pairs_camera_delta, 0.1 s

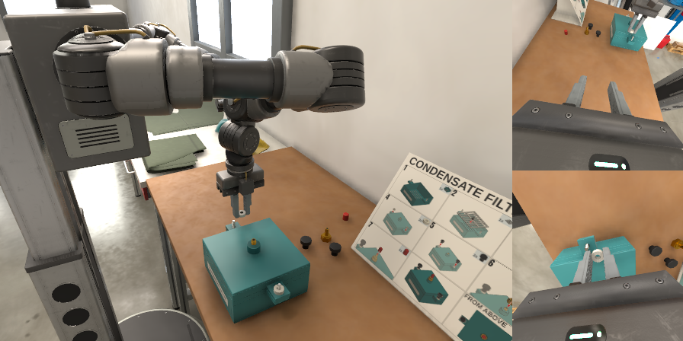R -39 106 859, 0 87 49, 89 -22 39, 20. L -62 -178 1189, 34 84 -43, -92 19 -35, 40. Base. Camera 1454, 0 -88 -48

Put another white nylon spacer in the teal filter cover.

R: position x=-19 y=+10 z=-2 rotation rx=-0.1 ry=-0.1 rz=+0.1 grip=-5 | L: position x=+0 y=+0 z=+0 | base forward=+0 left=+0 turn_left=+0.0
